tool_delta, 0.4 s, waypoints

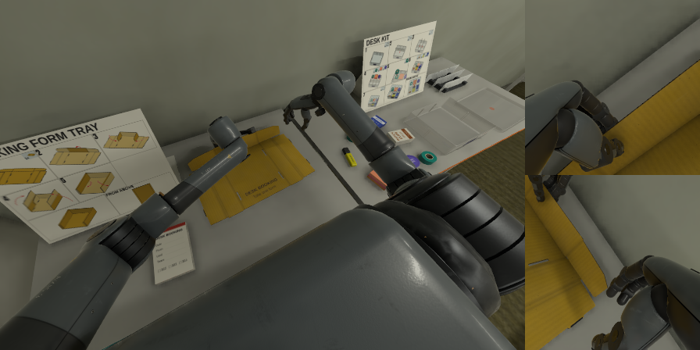R 133 525 570, 1 100 0, -80 0 59, 51, tips 17 13 123, 27 81 125, 6 81 124, -16 81 121. L -147 574 491, -2 100 3, 47 4 -88, 0, tips 17 -38 123, 24 -52 124, 6 -53 123, -13 -53 121. Base. Head -28 58. Camera 617, 0 85 53, 100 0 0

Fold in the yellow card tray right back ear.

R500501501500500500501t500500500i500500500m500500500r500500500 L522528500500500500500t506465481i498520490m500508495r500505497 B500500500
